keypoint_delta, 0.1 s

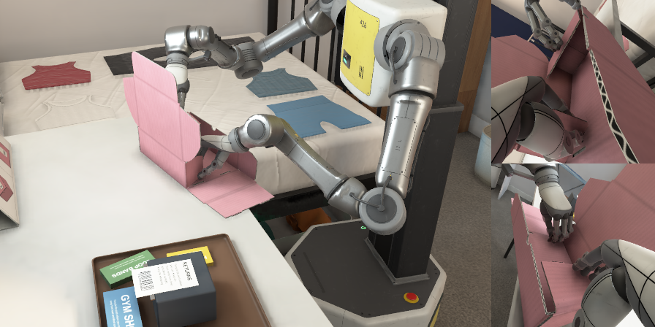R -184 716 1481, -2 99 -17, -4 -17 -98, 104, tips 9 -10 133, 25 113 135, 6 114 135, -11 113 132. L -113 780 1261, -45 88 -16, 73 26 -64, 0, tips 18 -49 132, 20 -61 136, 6 -60 136, -11 -61 131. Base. Camera 1578, 0 51 86, 100 -1 0

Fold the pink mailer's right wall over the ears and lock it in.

R493502497484498495522500505t500503501i500499500m500496501r500498500 L497513498504501500504501500t502475487i501521491m500512494r500504498 B500500500
